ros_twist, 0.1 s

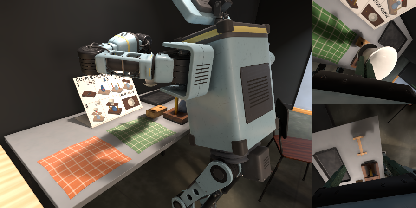R 404 -452 309, 1 0 -100, -99 -17 -1, 110. L 420 100 287, 20 -34 -92, 45 -80 39, 4. Base. Camera -418 752 531, 71 -61 -36, -64 -77 4

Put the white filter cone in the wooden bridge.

right_twist: {linear: {x: 0.000, y: 0.000, z: 0.000}, angular: {x: 0.00, y: 0.00, z: 0.00}}
right_gripper: {position: 0.110}
left_twist: {linear: {x: -0.079, y: -0.231, z: -0.015}, angular: {x: 0.06, y: -0.01, z: -0.60}}
left_gripper: {position: 0.000}
cmd_vel: {linear: {x: 0.000, y: 0.000}, angular: {z: 0.00}}
